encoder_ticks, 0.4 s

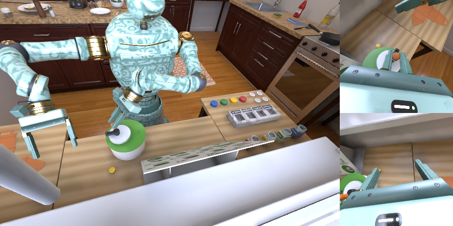R joints 139 77 -117 111 -121 61 16, 606 -393 987, 71 9 -70, 12 -99 0, 97. L joints 94 -4 -67 84 -138 79 -9, 535 -212 977, 26 -66 -70, -93 -36 -1, 20. Torso joints 197. Camera 934 -152 1459, -61 26 -75, 31 95 8
3627,2928,713,3313,676,2741,2235,97,3116,2001,1281,3001,477,2952,1948,20,197

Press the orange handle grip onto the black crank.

3627,2928,713,3313,677,2741,2234,97,3112,1980,1281,2971,487,2938,1932,0,197
